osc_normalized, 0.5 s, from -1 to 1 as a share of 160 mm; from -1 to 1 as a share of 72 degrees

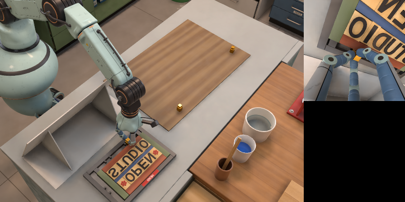R -105 -652 38, -9 0 -100, -99 10 9, 7, tips 0 -7 147, 13 6 148, -12 6 148. Base. Camera -593 -1112 1116, 50 36 -79, 60 -80 1

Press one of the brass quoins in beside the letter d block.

[0.000, -0.006, 0.055, 0.000, 0.000, 0.000, 1.00, 0.000, 0.010, -0.013, -0.037, -0.002, -0.024, 0.032, -0.002, -0.024, 0.000, 0.000, 0.000]
